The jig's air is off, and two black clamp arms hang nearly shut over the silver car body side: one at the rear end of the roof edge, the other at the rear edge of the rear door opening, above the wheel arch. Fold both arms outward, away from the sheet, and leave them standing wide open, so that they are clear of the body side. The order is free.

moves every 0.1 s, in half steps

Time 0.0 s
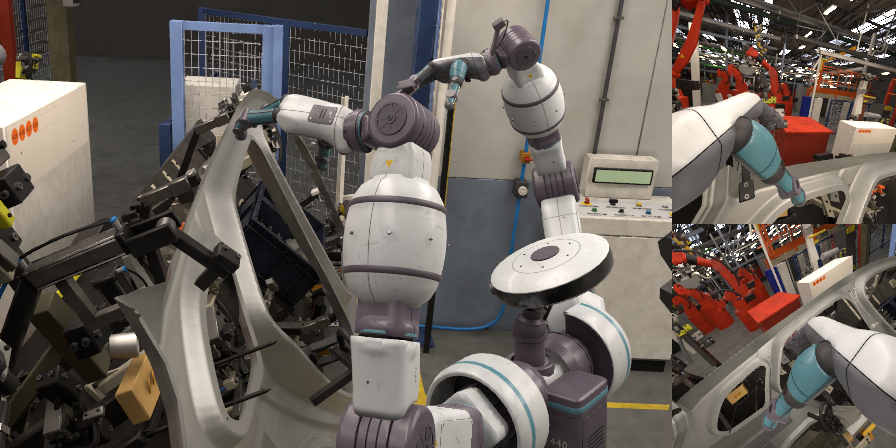C520 R555574672445559441429504570119t521486652i530630654m506630655e655638725 L483574548463562569590543509119t521513652i530370654m506370654e526656460

hold
L495492509498498506500t500497501i500503501m500504500
L490480523493494515500t500493501i500507501m500507500
L485468539488490526500t500490501i500510501m500510500
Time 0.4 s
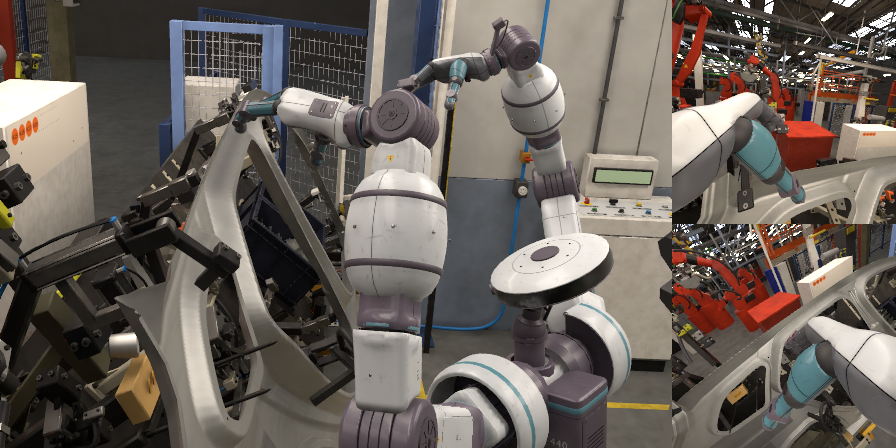C520 R555574671445559441429504570119t521486652i530630654m506630655e655638725 L481572551456561566586550510113t522509653i530376655m506375654e527654461

L482460552481486534500t500489500i500511500m500511500
L481458556479482540500t500490500i500510500m500511500
L481462554478480541500t500490500i500510500m500511500
L482466546476478540500t500489500i500510500m500511500
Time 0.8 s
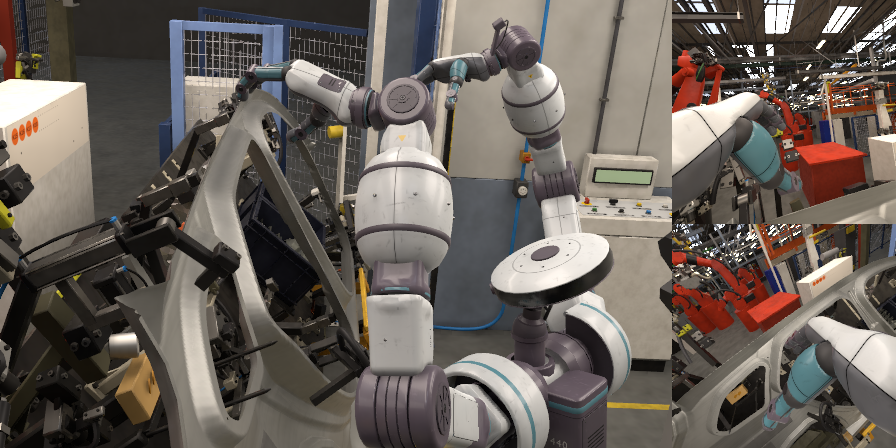C520 R555574672445559441429504570119t521486652i530630654m506630655e655638725 L476563561432555548567574510086t522496653i530389655m506389654e531645465

L482472542476478540500t500488500i500511500m500511500
L486478537475476539500t500495500i500501500m500501500
L487484536472474536500t500486500i500507500m500504500
L490490533470474532500t499500500i500501500
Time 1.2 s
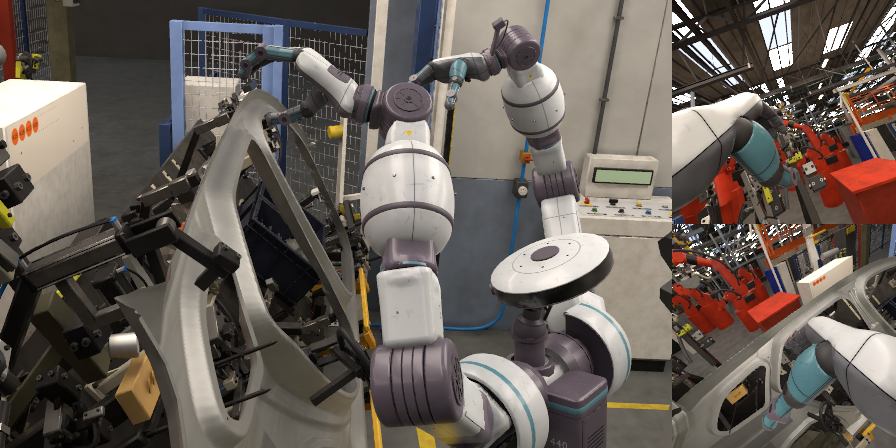C520 R555574671445559441429504570119t521486652i530630654m506630655e655638725 L472557568412542523543590503067t522484653i530397655m506395654e536637469

L492496527468474531500t500499500i500504500m500505500
L494504518468472528500t500494499i500505499m500504499
L494514511464472523500t500501500i500501500m500501500
L497524500461474518500t500501500
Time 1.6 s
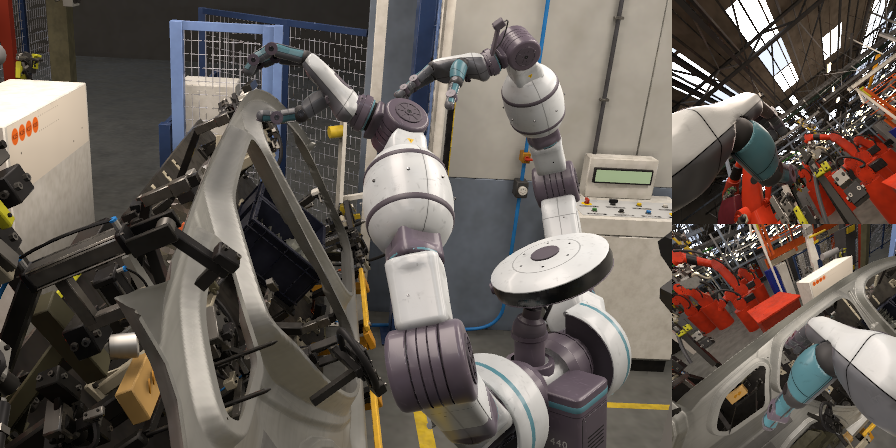C520 R555574672445559441429504570119t521486652i530630654m506630655e655638725 L471558571404526495527595485062t521482653i530401655m506399654e540631471

L499534492459474511500
L502546481456478504500i500499500
L504554472452484496500
L505562464451490487500
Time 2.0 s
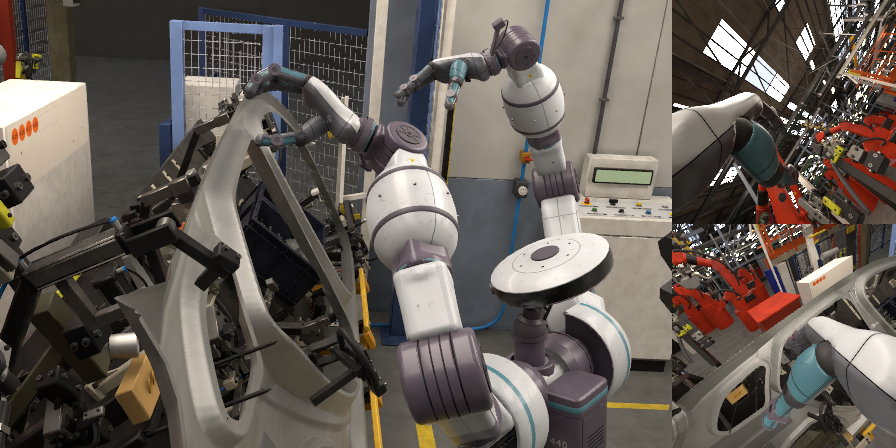C520 R555574672445559441429504570119t521486652i530630654m506630655e655638725 L471569565405518473529586457065t521485653i530399655m506399654e545633468

L506568457454496482500
L506570454456502478500
L505572451456506476500
L503572451457512474500
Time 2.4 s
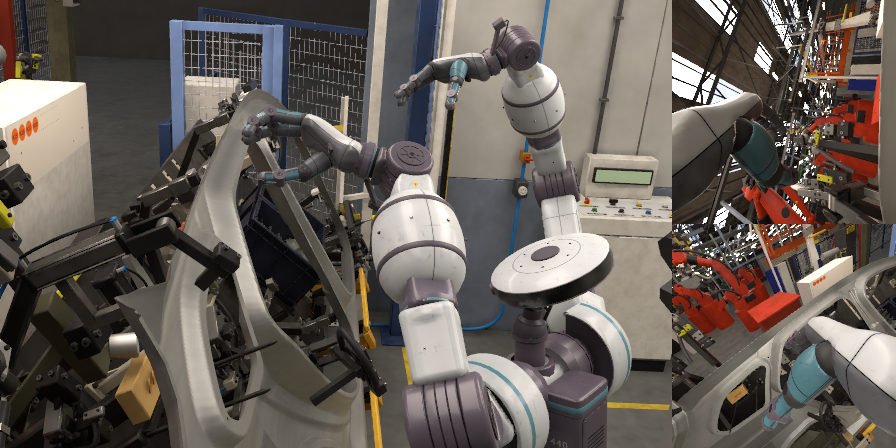C520 R555574672445559441429504570119t521486652i530630654m506630655e655638725 L472585555408522468539561431066t521485653i530399655m506399654e546644458

L503572451460516474500
L501572450460520474500
L501572450460522474500
L497568452464522475500
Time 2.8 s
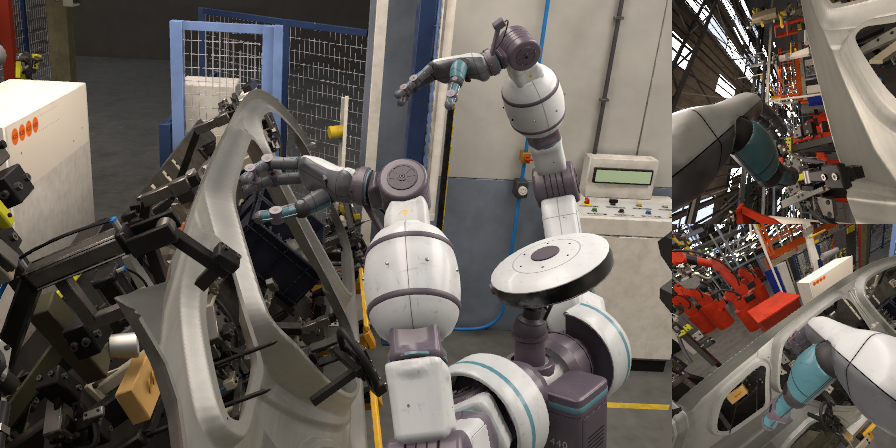C520 R555574672445559441429504570119t521486652i530630654m506630655e655638725 L473601544408529475534530411066t521485653i530399655m506399654e541662450

L494564455467522477500
L495554464473520479500
L498540473481516485500
L499522484489508491500
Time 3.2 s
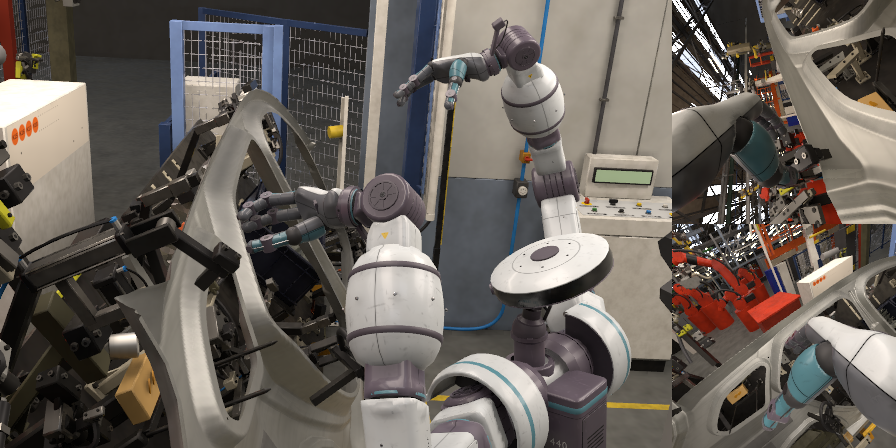C520 R555574671445559441429504570119t521486652i530630654m506630655e655638725 L472612537408535482522510403066t521485653i530399655m506399654e533675448

L499508494
L500500500498498496500
hold
hold
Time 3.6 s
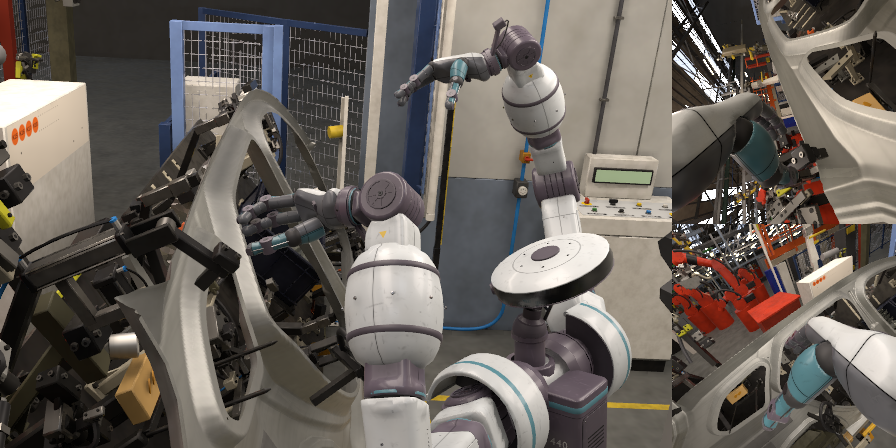C520 R555574672445559441429504570119t521486652i530630654m506630655e655638725 L472612537409537482523508403066t521485653i530399655m506399654e533675448

L492510497501500498500t500496500i500504500m500504500
L478526493502500494500t500495500i500505500m500505500
L467534490500502490500t500495500i500505500m500505500
L465536490500502490500t500496500i500505500m500505500
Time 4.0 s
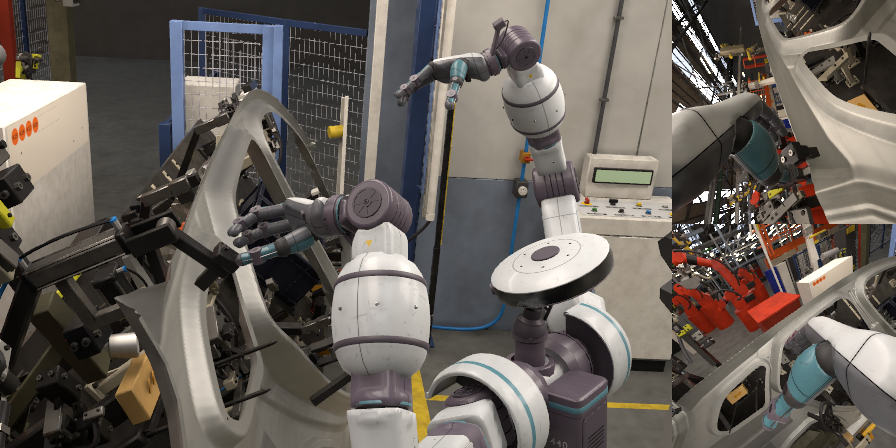C520 R555574672445559441429504570119t521486652i530630654m506630655e655638725 L467618535411541483522508403056t521480653i530404655m506403654e529679449

L468534493500500490500t500501500i500501500m500501500
L471530495502500491500t500493499i500505499m500502499
L475526496t500499500i500501500m500501500
L478524496t500498500i500502500
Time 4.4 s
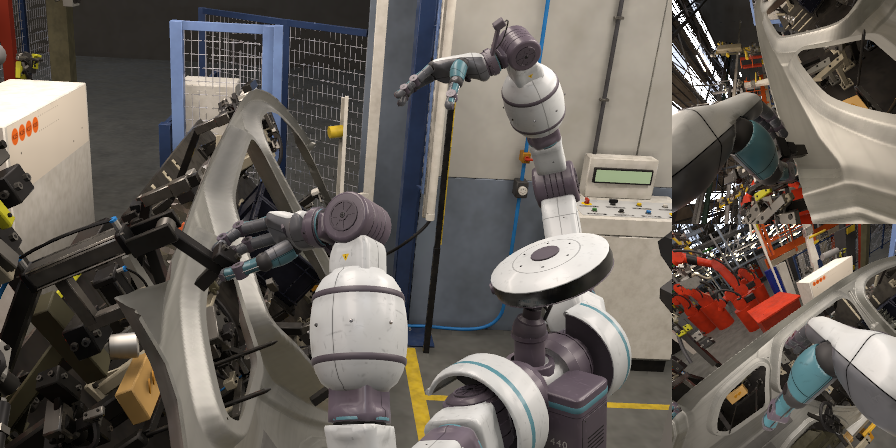C520 R555574672445559441429504570119t521486652i530630654m506630655e655638725 L461624534412546484522508403050t521477653i530407654m506406654e523686450

L484516498498498499500t501493500i500505500m500504500
L491506498t500500501i501500500m500501500
Lt500501500i500499500
Lt499501500i500500501m500500501
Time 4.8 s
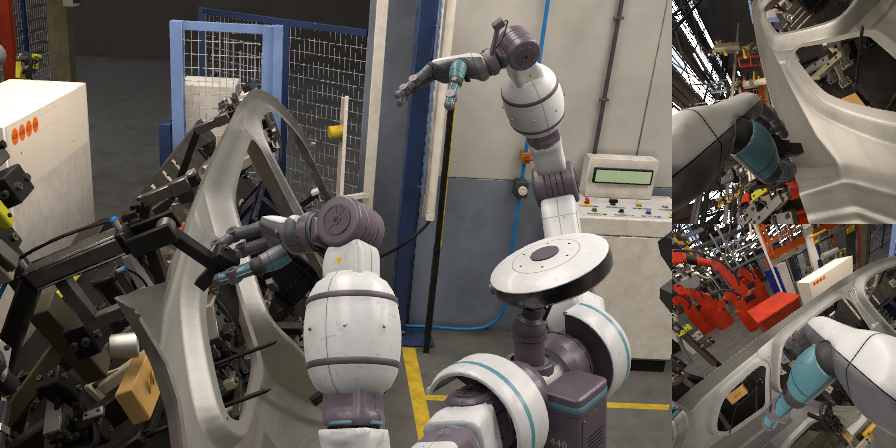C520 R555574672445559441429504570119t521486652i530630654m506630655e655638725 L459626534413546483523507403048t521476653i530408655m506407654e522687451

Lt500496500i500505500m500504500
Lt500495500m500505500
Lt500495500i500507500m500506500
Lt500495500i500506500m500505500
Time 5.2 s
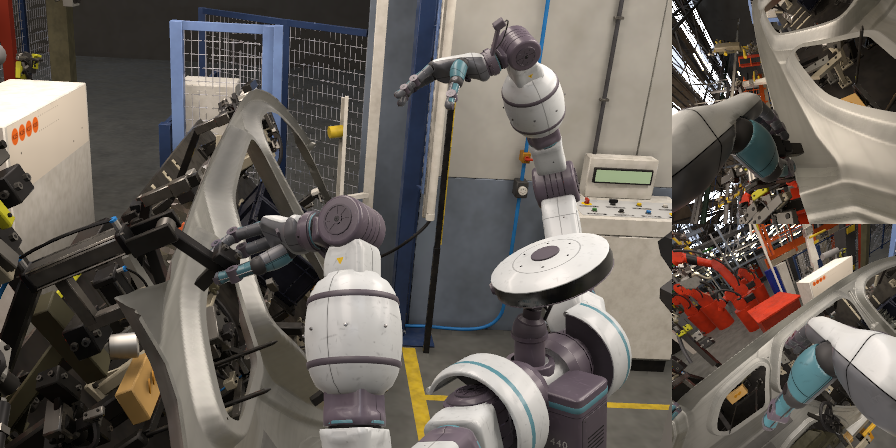C520 R555574672445559441429504570119t521486652i530630654m506630655e655638725 L459626534413546483523507403037t521471653i530415655m506413655e522687451

Li500506500m500505500
Lt500496500i500507500m500505500
L502500501t500495500i500506500m500505500
Lt500495500i500501500m500505500
